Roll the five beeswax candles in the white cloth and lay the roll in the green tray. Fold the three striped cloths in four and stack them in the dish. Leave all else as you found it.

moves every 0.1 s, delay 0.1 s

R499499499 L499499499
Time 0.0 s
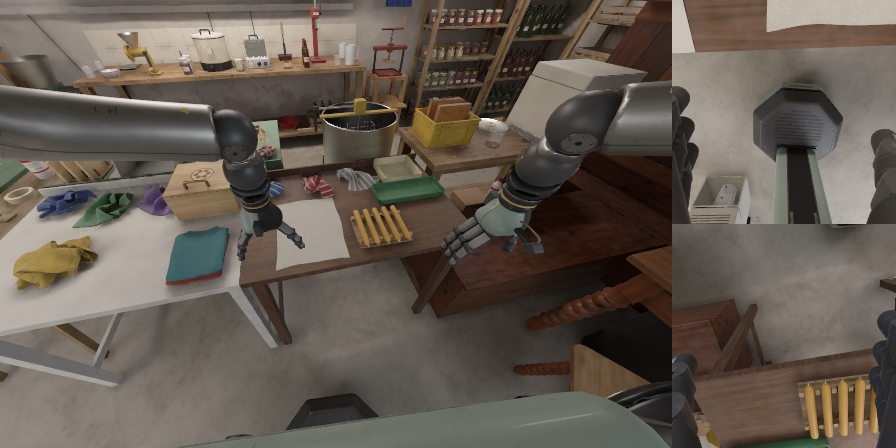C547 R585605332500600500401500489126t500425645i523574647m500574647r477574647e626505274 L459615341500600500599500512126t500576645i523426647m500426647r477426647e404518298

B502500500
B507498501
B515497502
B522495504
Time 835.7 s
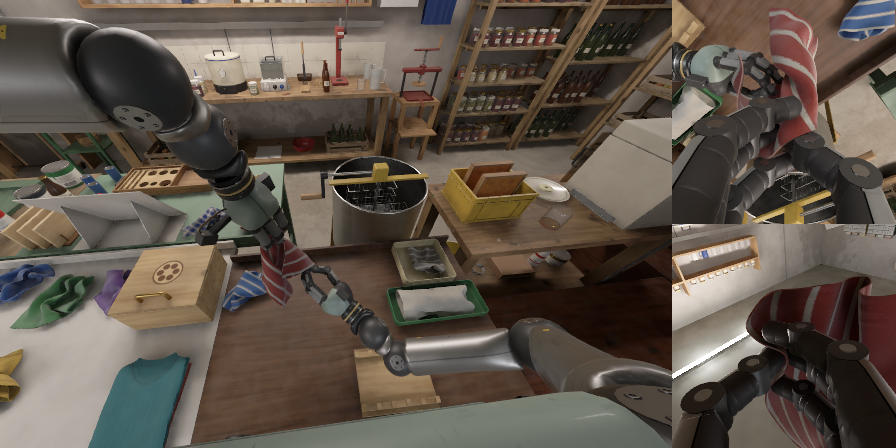C547 R482635336425476562436500423000t500491646i523495644m500508649r477495644e601617282 L468586326513598516421500562000t500505645i523503644m500490649r477506644e393506283

hold
hold
R501497498499499498500 L499501498501501500500
R503496497498498496500 L497502497501502499500
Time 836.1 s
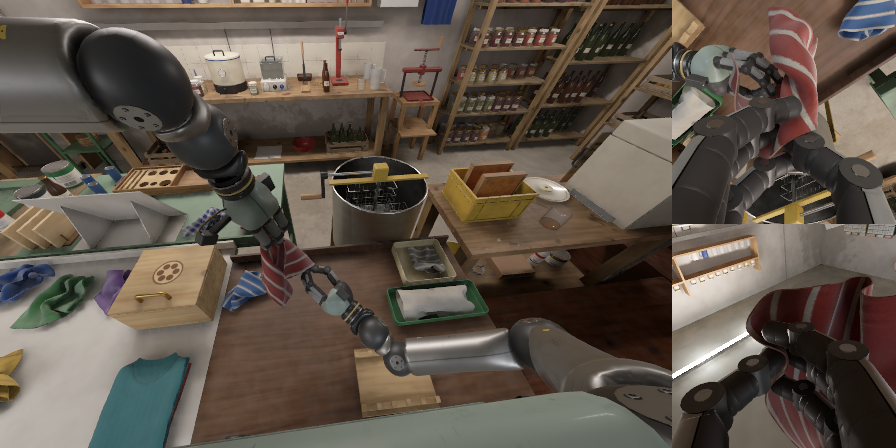C547 R482635336425476562437500423000t500491646i523495644m500508649r477495644e602616283 L468587326513598516422500562000t500505645i523503644m500490649r477506644e393506283

R505495497497496494500 L495504496501503498500
R505493496496495492500 L494506496502504498500
R506492496494494490500e522472512 L492507496502505498500
R507491496493494488500 L491508495502505498500
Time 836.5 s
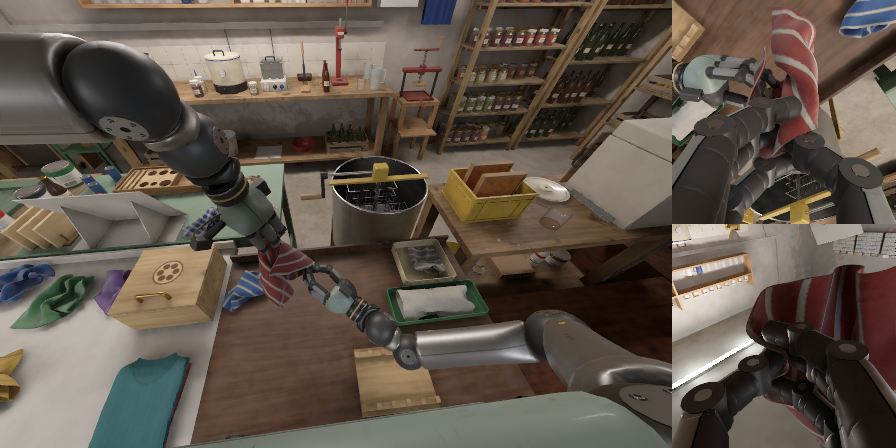C547 R483633335419487558441502419000t500491646i523495644m500508649r477495644e610608286 L466589325516597518425500566000t500505645i523503644m500490649r477506644e387510280

R508490496494493488500 L491508495502506498500
R508490495494493488500 L491508495502506498500
R507490495493493488500 L491508495502506498500
R507490495493493488500 L491508495502506498500
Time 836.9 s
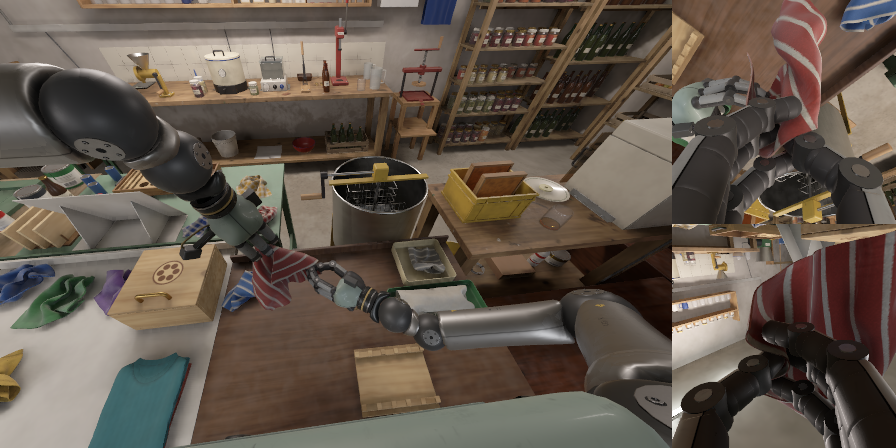C547 R487629333414509550450504413000t500491646i523495644m500508649r477494644e620594289 L462593323521596519431500573000t500505645i523503644m500490649r477506644e381515276

R507490496494493488500 L490509495502506498500
R506490496494493488500 L490509495502505498500
R506489496493493488500 L491509495502505497500
R506490495493493488500 L491508494502506497500
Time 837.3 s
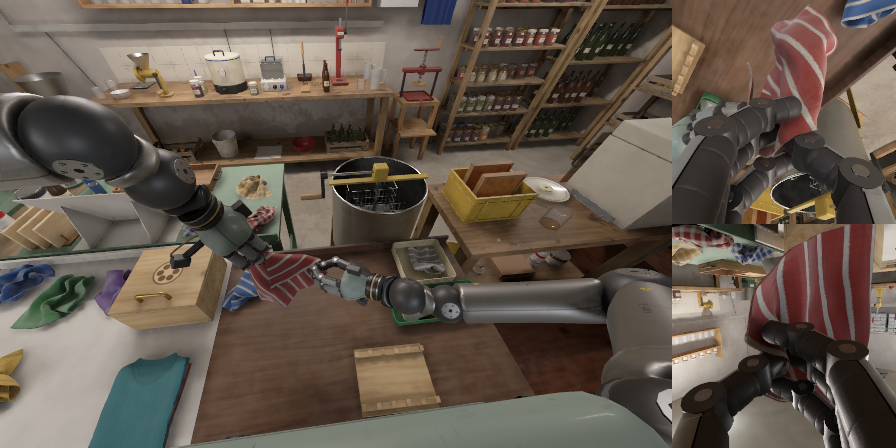C547 R489626331413529539461504408000t500491646i523495644m500508649r477494644e625580292 L458597322526595520438500578000t500505645i523503644m500490649r477506644e374521271

R506491495494494487500 L492508495502506497500
R505489495495493487500 L492509495502506497500
R504490494495493487500 L493510495502507497500
R503490494495493486500 L493511495502507496500
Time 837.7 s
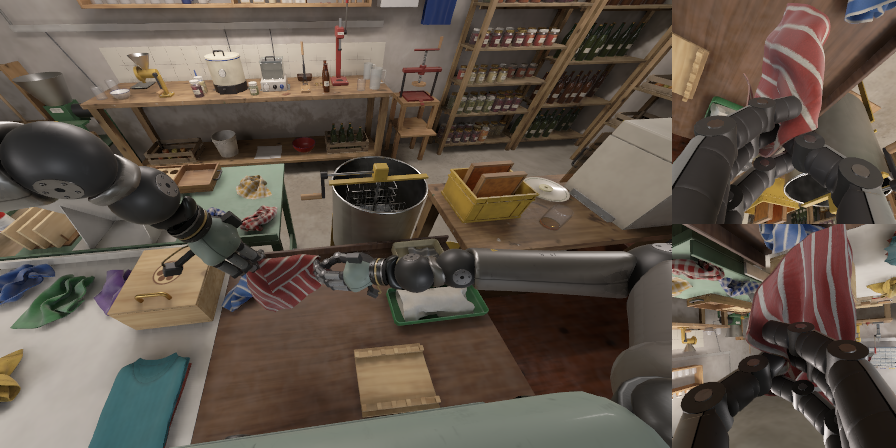C547 R492622329417548527470502405000t500491646i523495644m500508649r477494644e625569296 L454601320532593520445500584000t500505645i523503644m500490649r477506644e369527266

R501489494497493486500e488475521 L494511495502507496500
R500489493497493487500e484473522 L495511495502507495500
R499490493498493486500 L495512495502507495500
R499490493498493486500 L496512496502507494500
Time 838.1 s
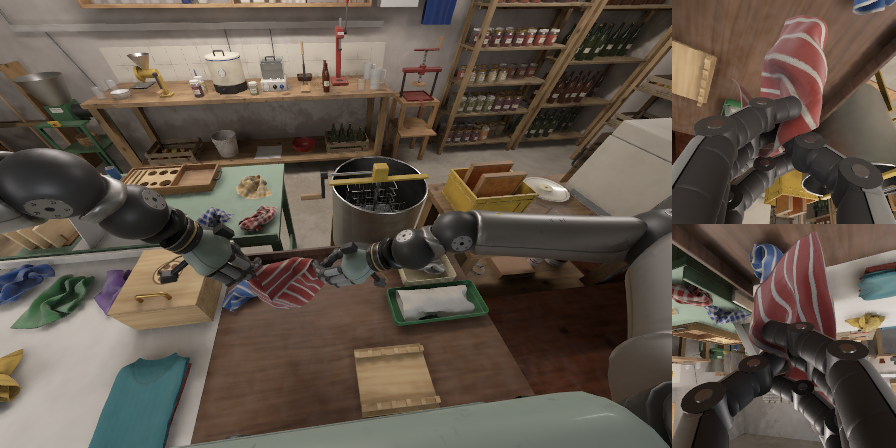C547 R493618326426566517480503402000t500492646i523495644m500508650r477494644e619558305 L452607319540590519455501589000t500505645i523503644m500490649r477506644e364534259

R499489493498493486500 L497512496502507494500
R499489493499494486500 L497512495502507494500
R498489492499494486500 L497512495502507494500
R498489492499493485500 L497512495502507494500e495508489
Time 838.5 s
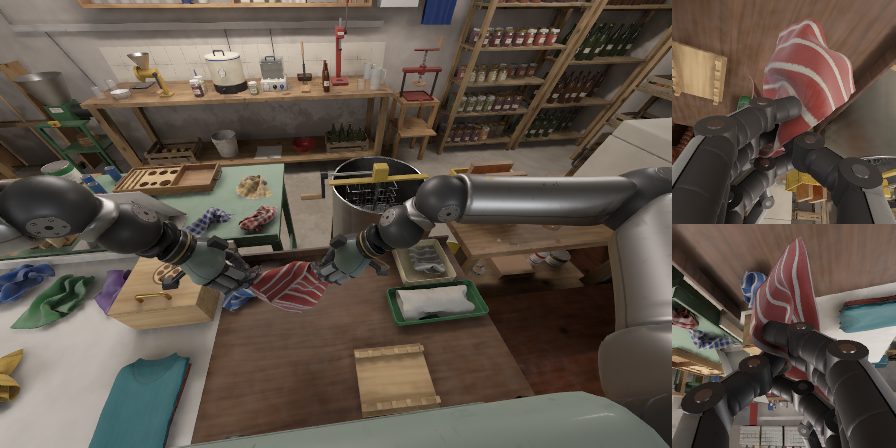C547 R493614323441580509491504401000t500492646i523495644m500509650r477494644e608547314 L451613317550585517465502594000t500505645i523503644m500490649r477506644e361541253

R499489493499493486500 L497511496503507495500
R499489493499493486500 L498512496503508495500
R500490493499494486500 L498512495502508494500
R499489492499494486500 L498512495502507494500
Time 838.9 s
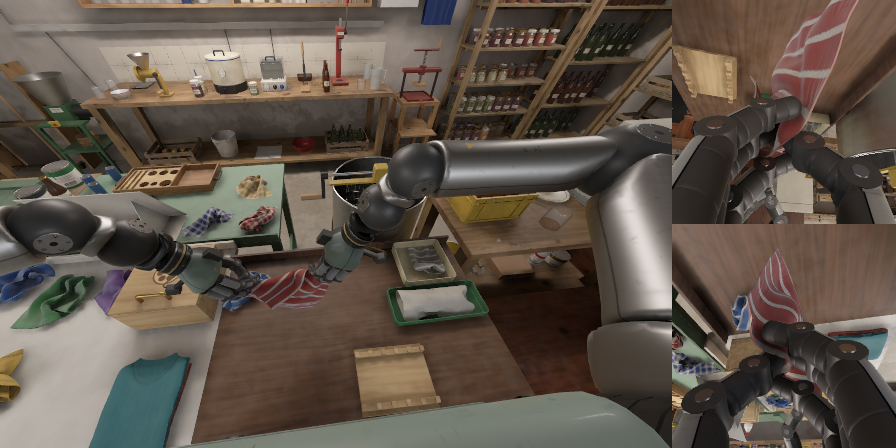C547 R493610320459591502502503400000t500492646i523495644m500509650r477494644e594536320 L450618316559580513477501597000t500505645i523503644m500490649r477506644e359544249

R499490493499494487500 L498511496502506495500
R499492494499495489500 L498509497501505496500
R500494495499496492500e479482501 L499506497501504497500
R501495496499497495500e486484499 L501504497501503498500
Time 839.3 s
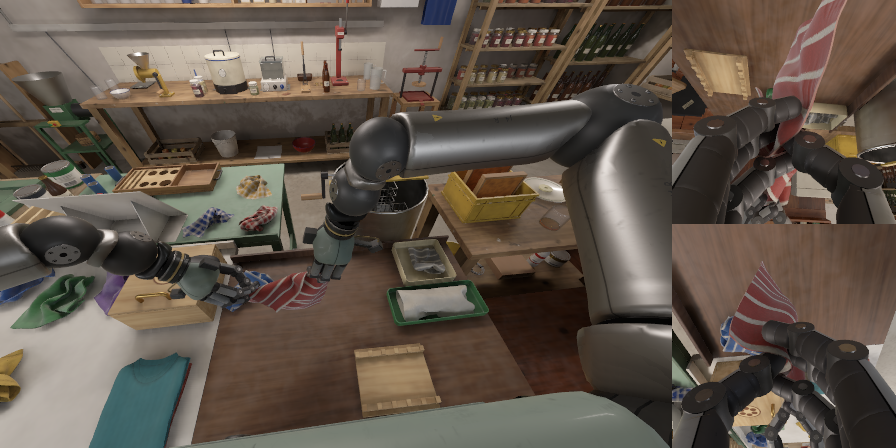C547 R492606317476597498510501401000t500492645i523495644m500509650r477494644e582527322 L449623314565575510485500599000t500505645i523503644m500490649r477506644e359547248

Re493490498 L502501498
L501500499
R502500499500500500500
hold
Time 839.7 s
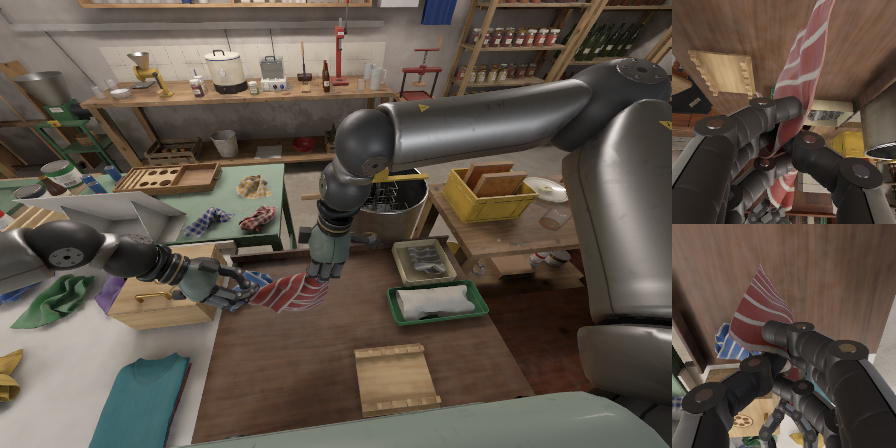C547 R492605317479598497512500401000t500492645i523495644m500509650r477494644e581524322 L448624314567574509487499599000t500505645i523503644m500490649r477506644e359547247

hold
L501499499
R501499499 L502499499
L503498499500501500500
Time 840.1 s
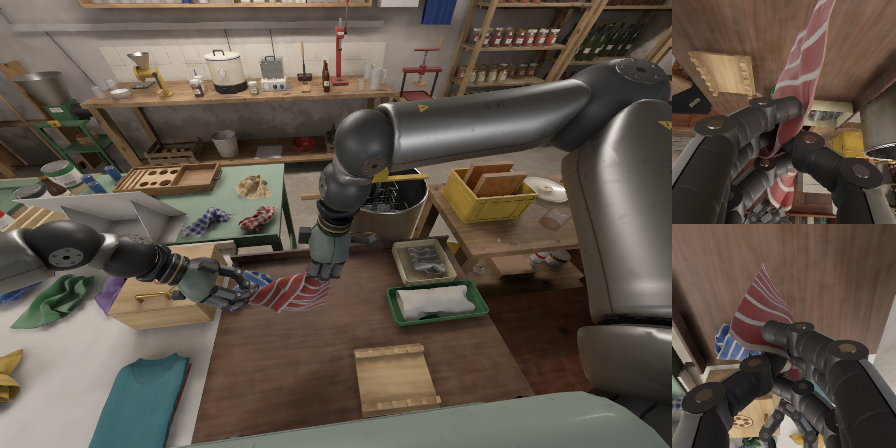C547 R492606317479598497512500401000t500492645i523495644m500509650r477494644e581524322 L448624314566574509487499599000t500505645i523503644m500490649r477506644e359547247

hold
hold
hold
hold
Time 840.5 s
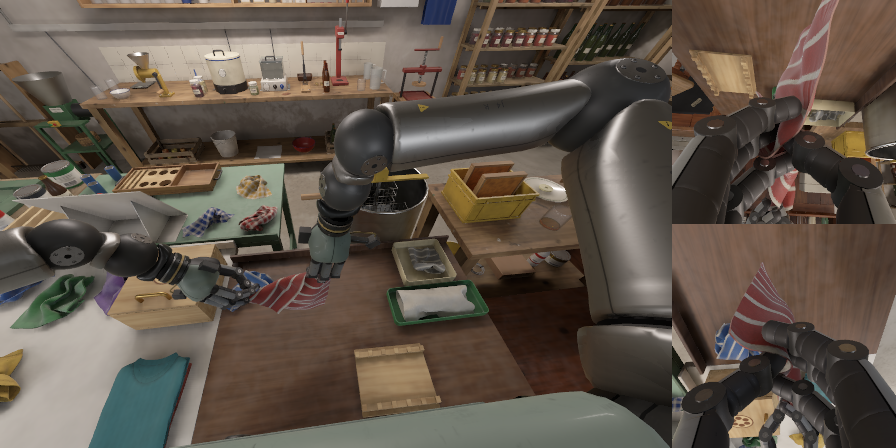C547 R492606317479598497512500401000t500492645i523495644m500509650r477494644e580524322 L449624314567574508488500599000t500505645i523503644m500490649r477506644e359547248

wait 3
Lt500490495
Lt500497497i500494501m500508496r500493502
Lt500509499i500485502m500496497r500481503
Lt500518500i500483501m500488498r500477502
Lt500519501i500480502m500487498r500483501
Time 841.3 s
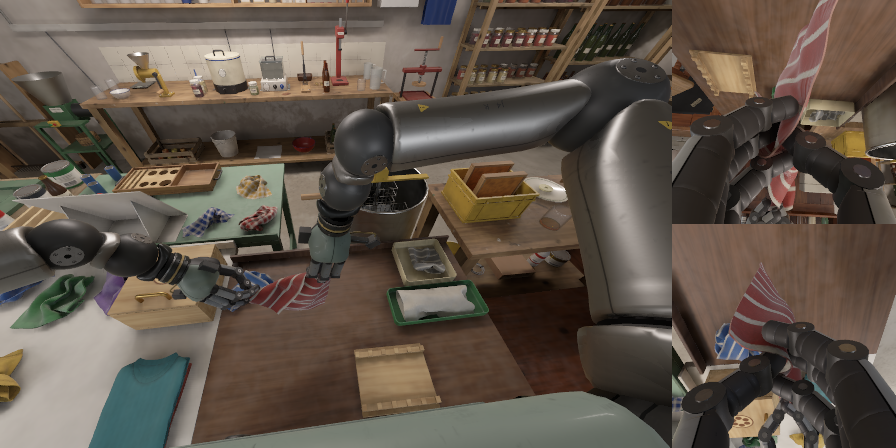C547 R492606317479598497512500401000t500492645i523495644m500509650r477494644e580524322 L449624314567574508488500599000t500507644i523495645m500489648r477496646e359547248

Li500486501r500486501
Lt500507501m500495500
Lt500503500m500499500
Lr500497500
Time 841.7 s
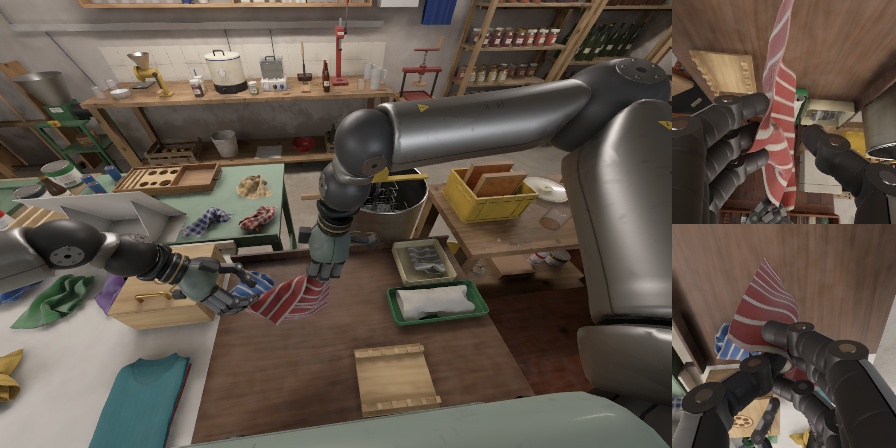C547 R492606317479598497512500401000t500492645i523495644m500509650r477494644e580524322 L449624314567574508488500599028t500523645i523479647m500478647r477480647e359547248

hold
hold
hold
hold
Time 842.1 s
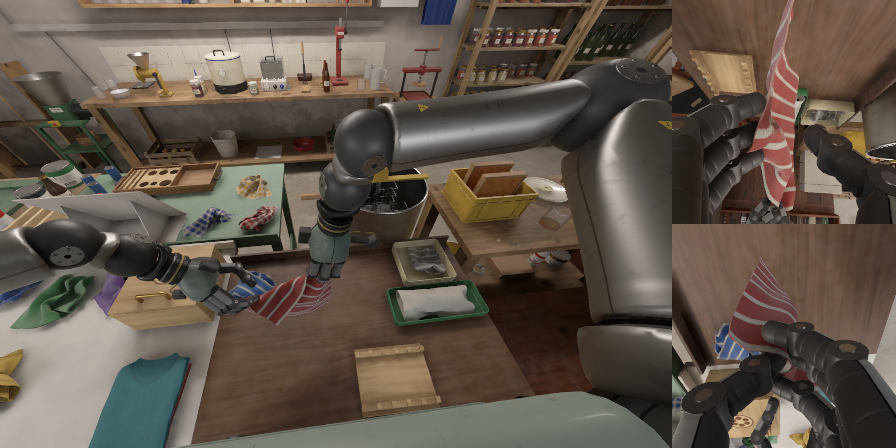C547 R492606317479598497512500401000t500492645i523495644m500509650r477494644e580524322 L449624314567574508488500599028t500524645i523478647m500478647r477478647e359547248

hold
hold
hold
L499501499500500499500
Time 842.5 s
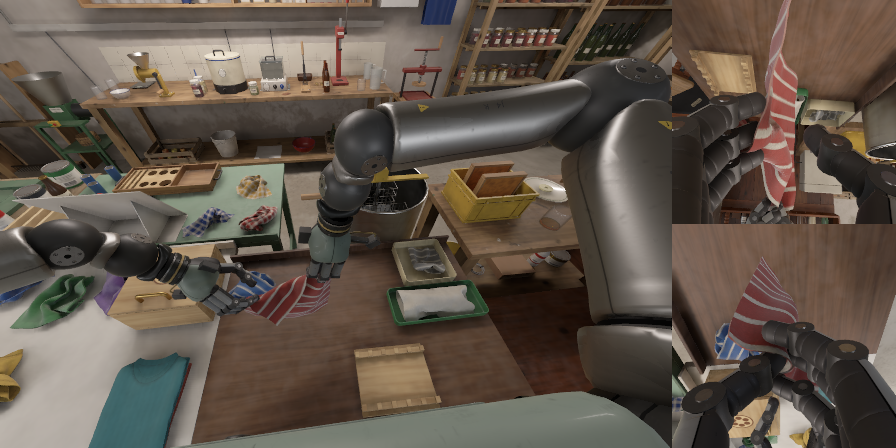C547 R492606317479598497512500401000t500492645i523495644m500509650r477494644e580524322 L449624314567574508488500599028t500524645i523478647m500478647r477478647e359547248

L496503498500500497500
L492505496501500494500
L489507495501500492500t500499500i500501500m500501500r500501500
L488510495501500491500
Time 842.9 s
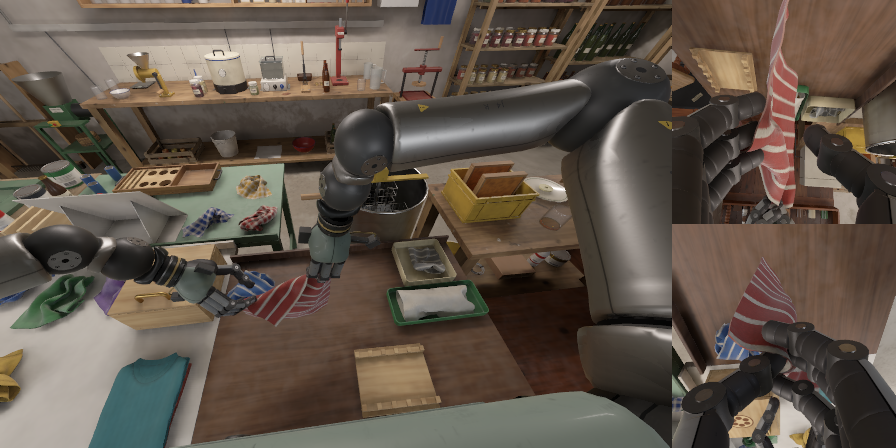C547 R492606317479598497512500401000t500492645i523495644m500509650r477494644e580524322 L446626313571570509488500599028t500524645i523478647m500478647r477478647e358550243

L489513495501500489500
L490515496501500489500
L491516497501500489500
L493517496501499489500
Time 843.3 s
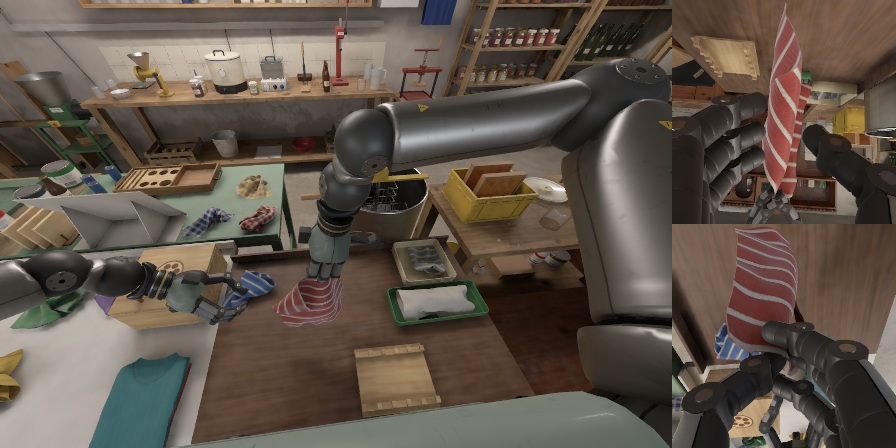C547 R492606317479598497512500401000t500492645i523495644m500509650r477494644e581524322 L441631312581557510488500599027t500523645i523479647m500479647r477479647e357554239

L494518496501499489500
L495518497502500490500
L495519496502500490500
L496516496501500490500
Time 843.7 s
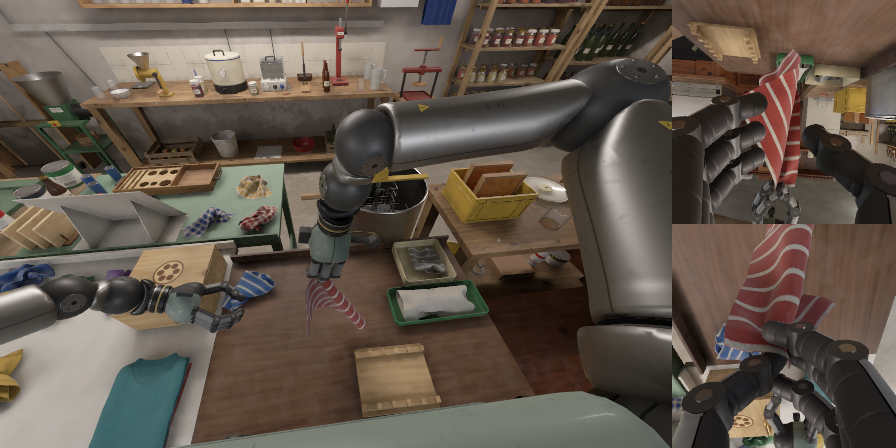C547 R493606317479598497512500401000t500492645i523495644m500509650r477494644e581524322 L438640311590543511488500599027t500523645i523479647m500479647r477479647e358558242

L497514497501499492500
L498510498501499494500
L499507498500500496500
L500503498500500498500
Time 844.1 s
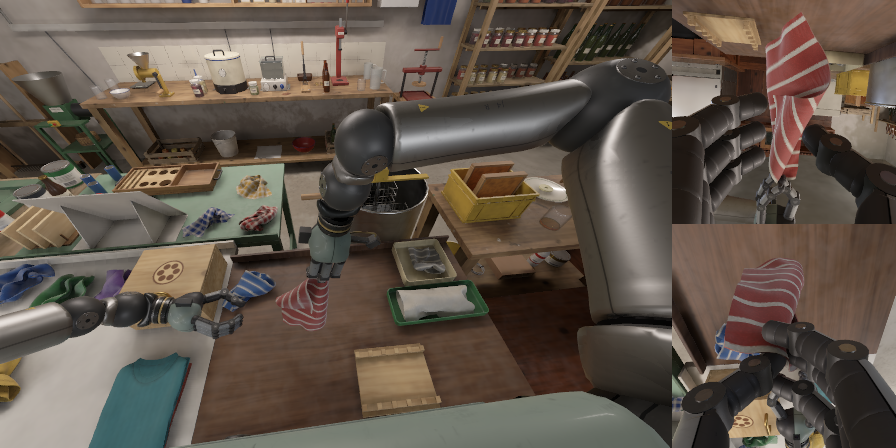C547 R493606317479598497512500401000t500492645i523495644m500509650r477494644e581524322 L436645310594532512488500599027t500523645i523479647m500479647r477479647e359562245

hold
hold
hold
hold
